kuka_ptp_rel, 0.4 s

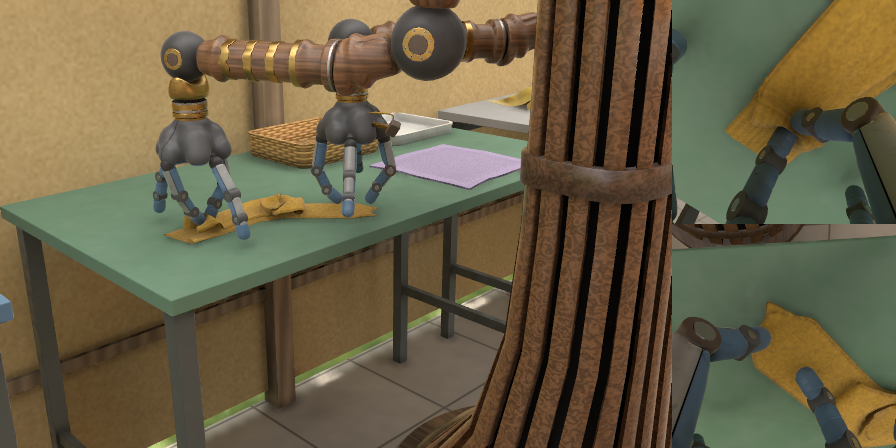R joints -31 3 -28 89 1 -92 16, 338 162 36, 0 -1 -100, 74 68 -1, 41, tips 0 -30 179, 145 0 159, 0 31 179, -143 0 160. L joints 3 -5 23 97 2 -91 71, 450 435 29, 0 0 -100, 12 -99 0, 0, tips 0 22 177, 115 0 177, 0 3 176, -115 0 177. Torso joints 612. Base. Camera -675 1120 459, 70 -63 -33, -67 -74 -2

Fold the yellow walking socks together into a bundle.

R: PTP_REL {A1 -0.09, A2 0.25, A3 -0.03, A4 -2.85, A5 0.30, A6 2.70, A7 0.30}
R: GRIP(41.7)
